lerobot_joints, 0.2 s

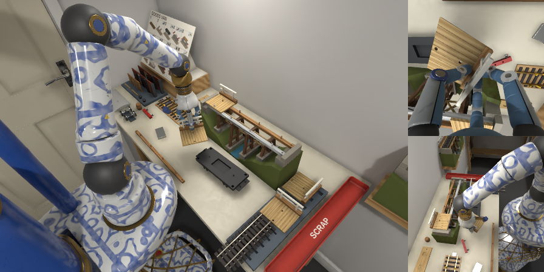R joints -42 26 -31 115 12 48 -47, 436 87 143, -7 -10 -99, 62 78 -12, 11, tips 0 -17 146, 8 8 143, -7 8 144. Torso joints 572. Base. Camera -23 -452 778, 49 51 -71, 64 -76 -10
{"j1.pos": -41.8, "j2.pos": 26.1, "j3.pos": -31.5, "j4.pos": 114.9, "j5.pos": 11.8, "j6.pos": 48.2, "j7.pos": -47.3, "grip.pos": 7, "thumb_x.pos": 0.0, "thumb_y.pos": -17.2, "thumb_z.pos": 146.1, "index_x.pos": 8.4, "index_y.pos": 8.2, "index_z.pos": 143.5, "middle_x.pos": -7.2, "middle_y.pos": 8.2, "middle_z.pos": 143.8, "t1.pos": 572.0, "forward.pos": 0.0, "left.pos": 0.0, "turn_left.pos": 0.0}

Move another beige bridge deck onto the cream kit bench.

{"j1.pos": -44.3, "j2.pos": 26.9, "j3.pos": -27.7, "j4.pos": 118.8, "j5.pos": 11.0, "j6.pos": 42.5, "j7.pos": -50.4, "grip.pos": 0, "thumb_x.pos": 0.0, "thumb_y.pos": -6.8, "thumb_z.pos": 141.6, "index_x.pos": 4.8, "index_y.pos": 2.9, "index_z.pos": 140.8, "middle_x.pos": -3.0, "middle_y.pos": 1.8, "middle_z.pos": 140.5, "t1.pos": 572.0, "forward.pos": -0.2, "left.pos": -0.1, "turn_left.pos": 0.0}
